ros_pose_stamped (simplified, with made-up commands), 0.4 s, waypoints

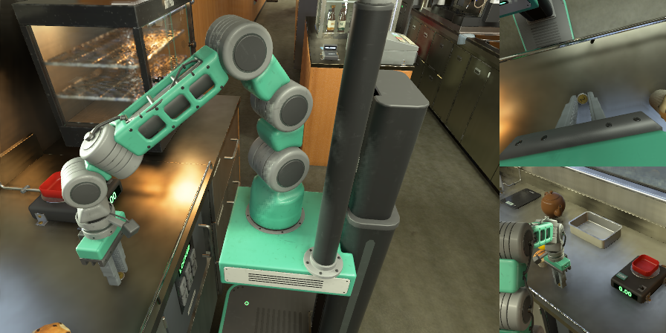R 404 237 905, 0 0 -100, 0 100 0, 24. Camera 49 654 1517, 10 -82 -57, -99 -12 0
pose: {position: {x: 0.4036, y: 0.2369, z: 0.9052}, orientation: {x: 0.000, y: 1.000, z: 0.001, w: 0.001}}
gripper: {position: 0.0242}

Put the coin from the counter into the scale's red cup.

pose: {position: {x: 0.4257, y: 0.2168, z: 0.9784}, orientation: {x: 0.000, y: 1.000, z: 0.000, w: 0.000}}
gripper: {position: 0.0175}
